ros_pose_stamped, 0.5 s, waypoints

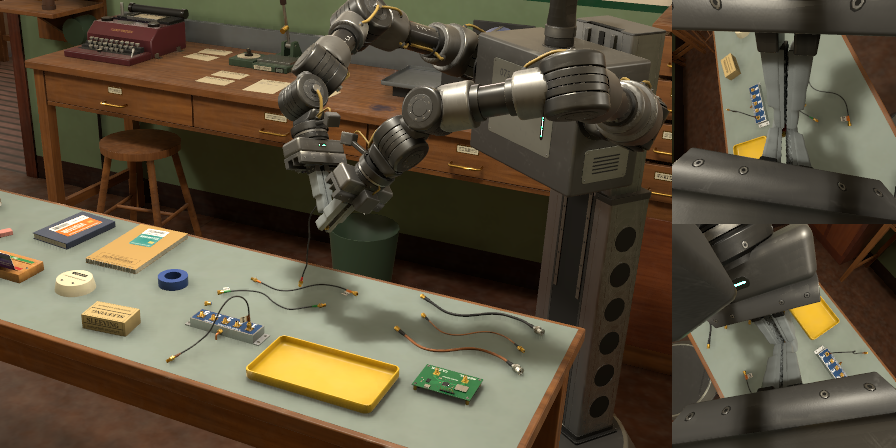R 656 131 220, 7 61 -79, 94 23 26, 1. L 663 150 194, 46 -41 -79, -88 -14 -45, 8. Camera 1331 1505 849, -42 -82 -40, -89 45 2
right_pose: {position: {x: 0.6564, y: 0.1314, z: 0.2204}, orientation: {x: -0.552, y: -0.769, z: -0.281, w: 0.159}}
right_gripper: {position: 0.0012}
left_pose: {position: {x: 0.6626, y: 0.1505, z: 0.1939}, orientation: {x: -0.680, y: 0.656, z: -0.326, w: 0.014}}
left_gripper: {position: 0.0076}

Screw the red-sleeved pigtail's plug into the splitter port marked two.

right_pose: {position: {x: 0.6563, y: 0.1317, z: 0.2202}, orientation: {x: -0.552, y: -0.769, z: -0.281, w: 0.159}}
right_gripper: {position: 0.0000}
left_pose: {position: {x: 0.6625, y: 0.1504, z: 0.1942}, orientation: {x: -0.680, y: 0.656, z: -0.326, w: 0.014}}
left_gripper: {position: 0.0066}
